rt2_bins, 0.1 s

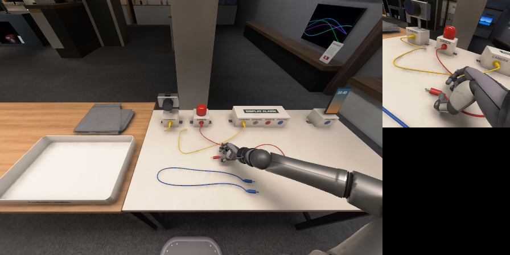R 475 -137 24, 3 59 -81, 100 -5 0, 14, tips 14 20 91, 14 58 91, 5 36 62, -9 34 55. Base. Head 0 46. Camera 131 -2 570, 69 0 -72, 0 -100 0

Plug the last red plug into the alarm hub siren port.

0 128 130 124 128 128 128 211 128 128 128 128 128 128 128 128 128 128 128 128 128 128 128 128 128
